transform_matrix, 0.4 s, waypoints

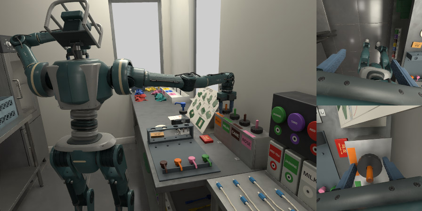R 277 -777 185, 0 1 -100, 41 -91 -1, 64. L 322 144 487, 0 0 -100, 0 -100 0, 110. Base. Camera -968 -472 595, 96 9 -28, 8 -100 -5
right matrix: 0.913 0.407 -0.003 0.277 0.407 -0.913 0.007 -0.777 0.000 -0.007 -1.000 0.185; gripper: 0.064
left matrix: 1.000 0.000 -0.001 0.322 0.000 -1.000 0.000 0.144 -0.001 0.000 -1.000 0.487; gripper: 0.110
base: 0.000 0.000 0.000

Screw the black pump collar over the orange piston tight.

right matrix: 0.899 0.438 -0.003 0.277 0.438 -0.899 0.007 -0.777 0.000 -0.007 -1.000 0.185; gripper: 0.048
